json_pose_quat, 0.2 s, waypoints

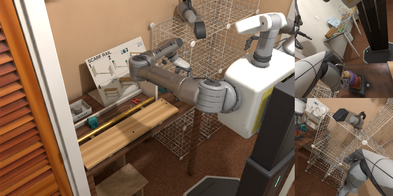R 356 -511 240, 0 0 -100, 100 0 0, 104, tips 9 -10 133, 25 112 135, 7 113 135, -11 113 131. L 536 -94 119, 1 -1 -100, 77 64 0, 19, tips 16 -33 134, 26 -69 135, 6 -67 134, -11 -63 132. Base. Camera -406 933 1107, 61 -49 -63, -63 -77 -1
{"right": {"position": [0.356, -0.511, 0.240], "rotation": [0.001, -0.707, -0.707, 0.001], "gripper": 0.104, "thumb": [0.009, -0.010, 0.133], "index": [0.025, 0.112, 0.135], "middle": [0.007, 0.113, 0.135], "ring": [-0.011, 0.113, 0.131]}, "left": {"position": [0.536, -0.094, 0.119], "rotation": [0.007, 0.426, 0.905, -0.001], "gripper": 0.019, "thumb": [0.016, -0.033, 0.134], "index": [0.026, -0.069, 0.135], "middle": [0.006, -0.067, 0.134], "ring": [-0.011, -0.063, 0.132]}, "base": [0.000, 0.000, 0.000]}

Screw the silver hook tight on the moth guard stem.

{"right": {"position": [0.356, -0.512, 0.240], "rotation": [0.002, -0.707, -0.707, 0.000]}, "left": {"position": [0.536, -0.095, 0.117], "rotation": [0.000, 0.639, 0.769, 0.003], "gripper": 0.004, "thumb": [0.016, -0.043, 0.131], "index": [0.024, -0.061, 0.133], "middle": [0.006, -0.065, 0.134]}}
